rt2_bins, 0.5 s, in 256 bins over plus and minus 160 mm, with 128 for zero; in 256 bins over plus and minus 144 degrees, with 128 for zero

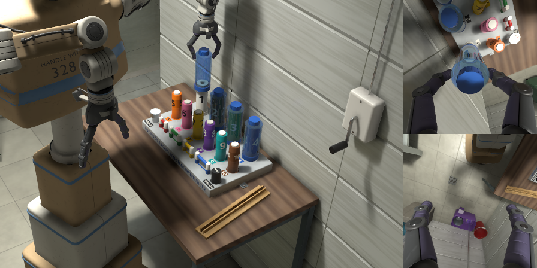R 367 -180 505, 0 0 -100, 0 100 0, 126, tips 0 -74 146, 0 74 147. L 75 622 305, -1 0 -100, -68 -74 1, 55, tips 0 37 146, 0 -35 147. Base. Camera 1197 -938 1410, -46 64 -61, 80 61 4

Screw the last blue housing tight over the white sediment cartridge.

0 128 128 128 128 128 128 0 128 128 128 128 128 128 127 129 52 128 128 128 174 128 128 128 128 128 128 128 128 128
